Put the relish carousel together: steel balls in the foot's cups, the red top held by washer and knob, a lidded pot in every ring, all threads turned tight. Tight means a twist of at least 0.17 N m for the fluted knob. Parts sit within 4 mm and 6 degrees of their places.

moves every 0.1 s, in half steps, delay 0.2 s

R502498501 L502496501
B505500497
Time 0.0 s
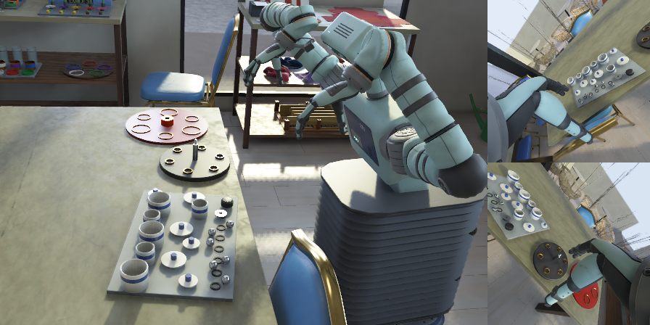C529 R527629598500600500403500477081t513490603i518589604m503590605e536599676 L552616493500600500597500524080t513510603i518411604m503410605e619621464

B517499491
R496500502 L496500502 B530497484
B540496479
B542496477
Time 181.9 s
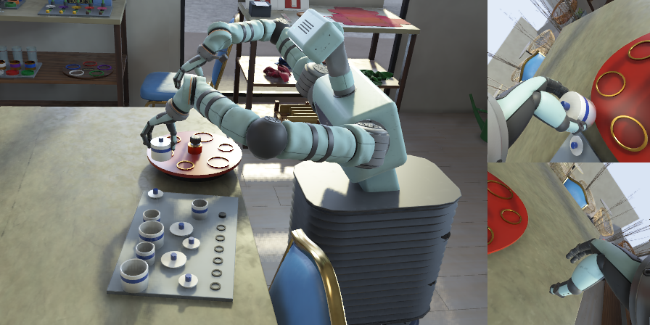C529 R469660659500600500403500476057t513504605i517574605m503574605e546621717 L457667569501600500597499475051t513494605i518431605m504431605e525625503

L498512553502502501500
L501522526
L502514508
L503502499
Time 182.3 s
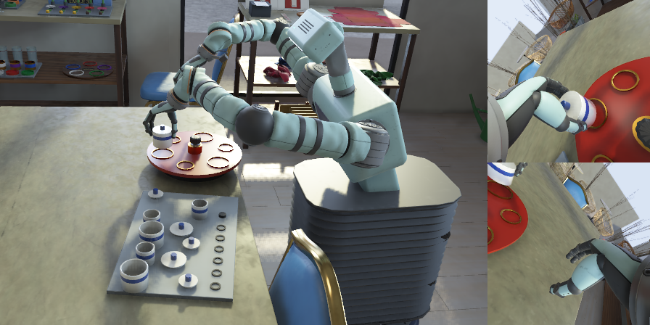C529 R469660660500600500403500476057t513504605i517574605m503574605e546621717 L456668587501600500596499474051t513494605i518431605m504431605e519626517

hold
hold
hold
hold
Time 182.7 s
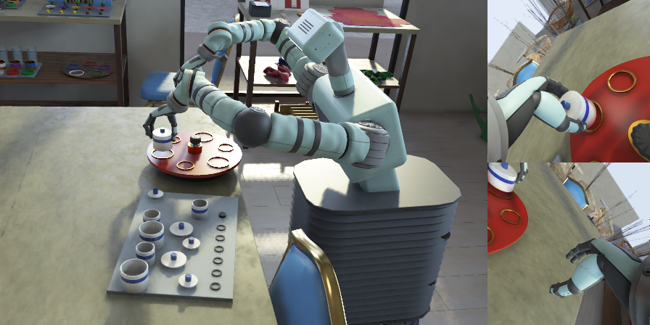C529 R469660659500600500403500476057t513504605i517574605m503574605e546621717 L455671588500600500596500473051t513494605i518431605m504431605e519627518

hold
L502494497
hold
L504496498
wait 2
L503508499
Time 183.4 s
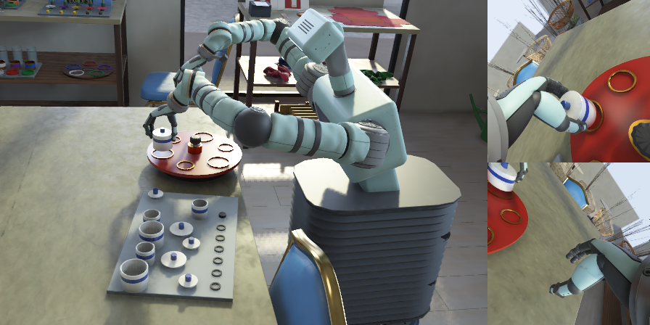C529 R469660659500600500403500476057t513504605i517574605m503574605e546621717 L455670588500600500596500473051t513494605i518431605m504431605e519627518

L503522499t501485499m500505500
L501524498e497510505
L501520498t501488500i499507500m500504500e497508505
L504508498t500496500i500502500m500501499e496512502
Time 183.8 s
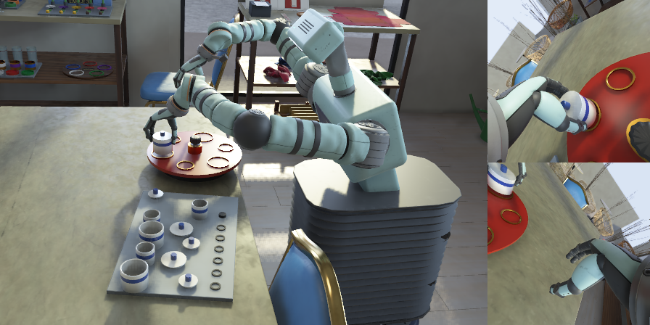C529 R469660659500600500403500476057t513504605i517574605m503574605e546621717 L455674588500600500596500473051t513494605i518431605m504431605e519629518

L504502498t500501500i500499500m500500499e496512502
Lt500501500m500499500e498506503
Lt500502500i500498500m500498500
Lt500502500i500498500m500497500
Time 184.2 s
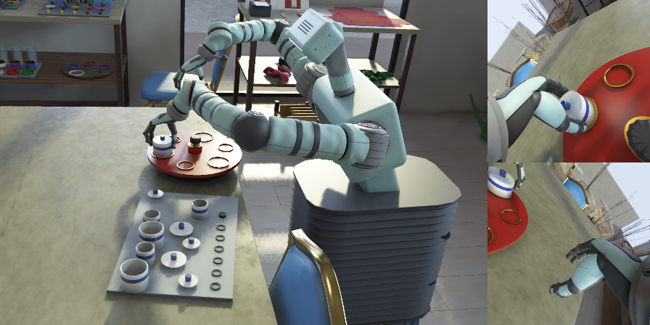C529 R469660659500600500403500476057t513504605i517574605m503574605e546621717 L455677588500600500596500473054t513496605i518430605m504430605e518630518

Lt500505500i500493500m500493500
Lt500506500i500492500m500492500
Lt500503500
L504492498i500497500
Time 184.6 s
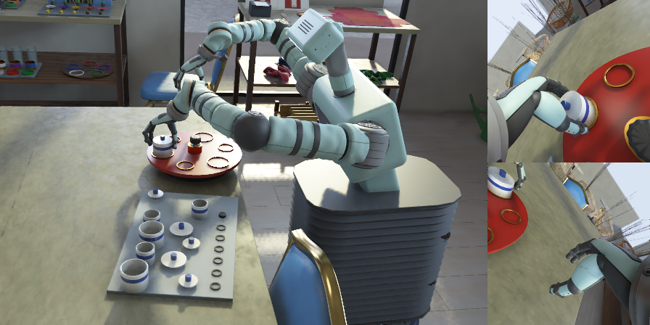C529 R469660659500600500403500476057t513504605i517574605m503574605e546621717 L455677588500600500596500473063t513500605i518424605m503424605e518630518

L504472493
L502454480500498500500
L502458450500496500500
L504470420500494500500t500498500i500503500m500504500
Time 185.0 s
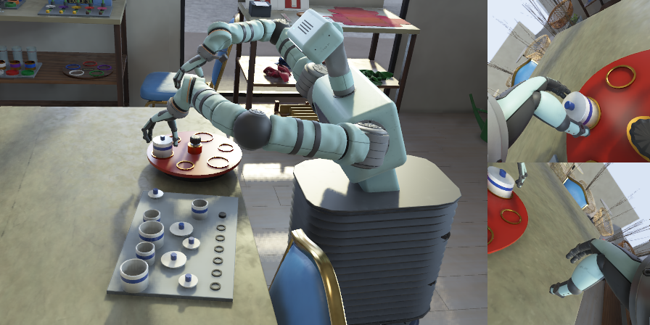C529 R469660659500600500403500476057t513504605i517574605m503574605e546621717 L455673587500600500596500473069t513502605i518420605m503420605e519628517

L504490404500492500500t500492500i500509500m500509500
L504504400500492500500t500489500i500511500m500512500
L504512400498492499500t500490500i500511500m500512500
L503516402498490499500t500490500i500511500m500512500
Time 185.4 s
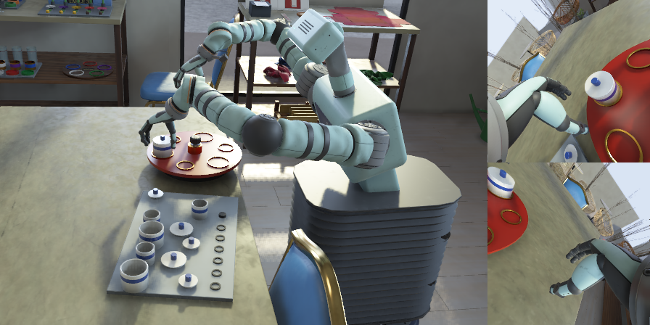C529 R469660659500600500403500476057t513504605i517574605m503574605e546621717 L456669569500600500598500478058t513497605i518426606m504426605e523626506

L504520409500492500500t500490500i500511500m500507500e529514448
L504522423500494500500t500490500i500506500m500505500e529510457
L504526451t500500499m500501500
L503528476t500496499i500505499m500504500
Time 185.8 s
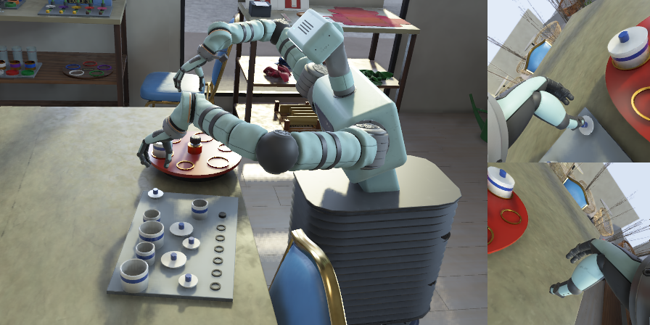C529 R469660659500600500403500476057t513504605i517574605m503574605e546621717 L457673548500600500599500484033t513485605i518440606m504439605e531628491

L502516492i500502500m500502500
Li500503500m500501500
L503496499t501491499i500505499m500502500
Lt500500501i500500499m500501500
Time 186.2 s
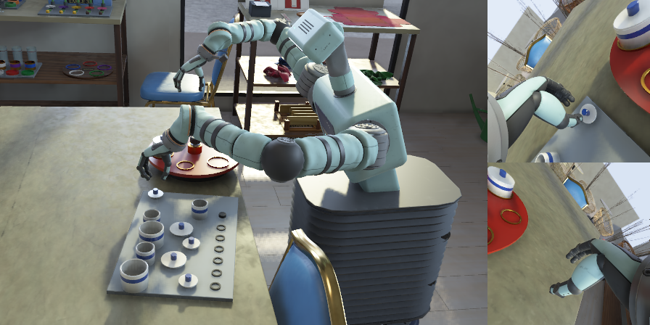C529 R469660659500600500403500476057t513504605i517574605m503574605e546621717 L457678543500600500599500485025t513480604i518443605m504442605e534631487

L503502499t500501501i500497500m500499500
L502524501m500499500
L502542501t500497500i500502501m500503500
L501544498i500501500m500501500
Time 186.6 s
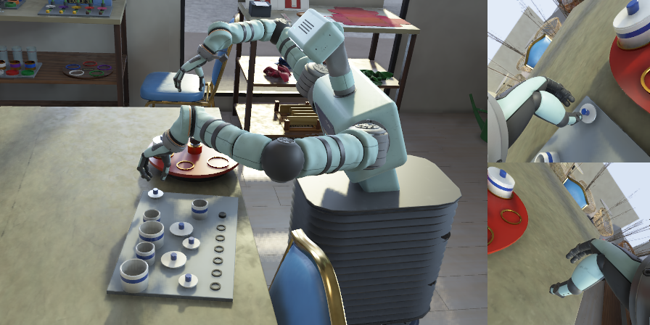C529 R469660659500600500403500476057t513504605i517574605m503574605e546621717 L457680543500600500599500485023t513478605i518443605m504442605e534631487

L503534499t500492498i500504499m500502499
L503516499t500499500i500501500m499500500
Lt500497499i500503500m500501500
Lt500502501i500501501m500501501
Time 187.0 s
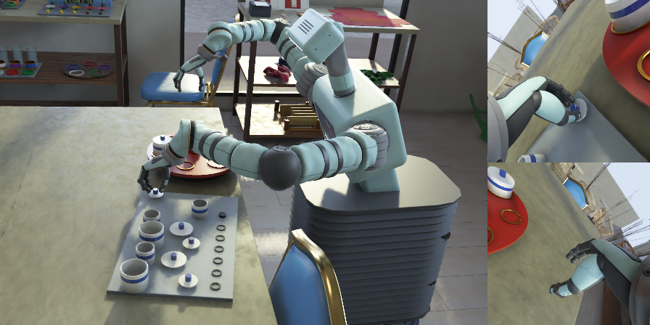C529 R469660659500600500403500476057t513504605i517574605m503574605e546621717 L457689543500600500599500485016t513473604i518446605m504444605e533636487

Lt500499500i500501500
Lt500494499i500503499m500502500
Lt500496500i500505500m500505500
Lm500505500
Lt500503501i500498500m500505500
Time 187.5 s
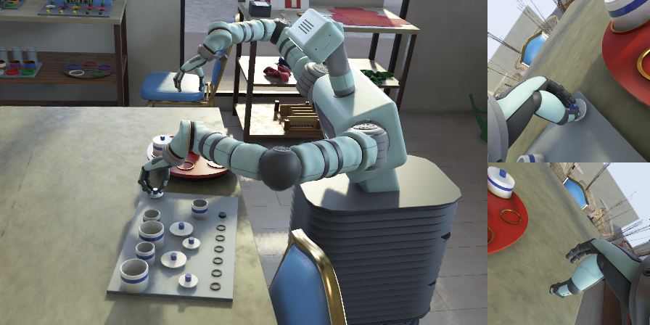C529 R469660659500600500403500476057t513504605i517574605m503574605e546621717 L457689543500600500599500485011t513471604i518448605m503446605e533636487

Lt500503500m500506499
Lm500506500
Lt500496499i500503499m500501499
Lt500491498i500506499m500500499
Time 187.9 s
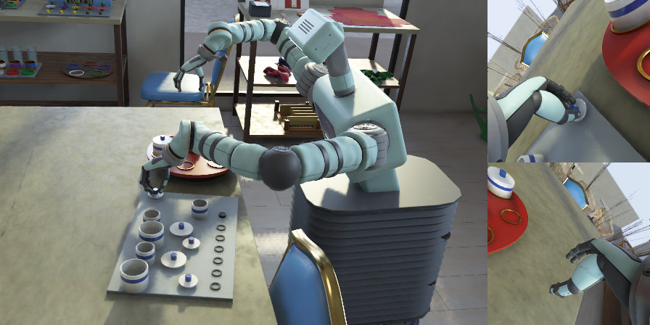C529 R469660659500600500403500476057t513504605i517574605m503574605e546621717 L457689543500600500599500485011t513473605i518447605m503452605e533636487

Lt500493499m500499499
Lt500496499m500501499
Lt500495499m500503499
L503498499t500494498i499504499
